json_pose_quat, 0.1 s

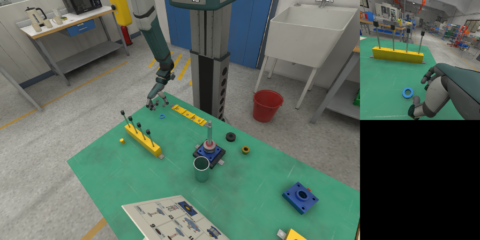R 479 94 34, 20 44 -88, 91 -42 0, 24, tips 16 20 106, 16 74 107, 6 44 74. Base. Camera 854 680 645, -45 -52 -72, -67 73 -11
{"arm": {"position": [0.479, 0.094, 0.034], "rotation": [0.135, -0.815, -0.523, -0.208], "gripper": 0.024, "thumb": [0.016, 0.020, 0.106], "index": [0.016, 0.074, 0.107], "middle": [0.006, 0.044, 0.074]}, "base": [0.000, 0.000, 0.000]}

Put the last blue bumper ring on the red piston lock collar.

{"arm": {"position": [0.484, 0.101, 0.026], "rotation": [0.137, -0.811, -0.530, -0.207], "middle": [0.006, 0.044, 0.075]}}
